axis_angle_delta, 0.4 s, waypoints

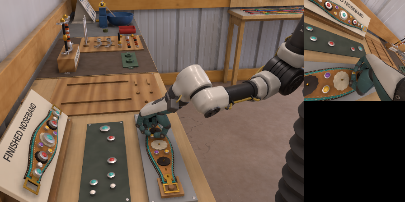R 391 -399 17, 2 -3 -100, 58 -81 3, 3, tips 18 33 106, 18 58 108, 6 45 63, -11 43 56, -22 42 51. Base. Camera 749 207 498, -45 -77 -46, -86 51 0

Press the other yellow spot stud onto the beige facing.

position: -0.1 0.0 -0.1; gripper: 1.0; thumb: 0.0 -0.4 0.0; index: -0.1 0.8 0.0; middle: 0.0 -0.1 0.6; ring: 0.1 -0.2 0.5; little: 0.0 -0.2 0.4
base: 0.0 0.0 0.0
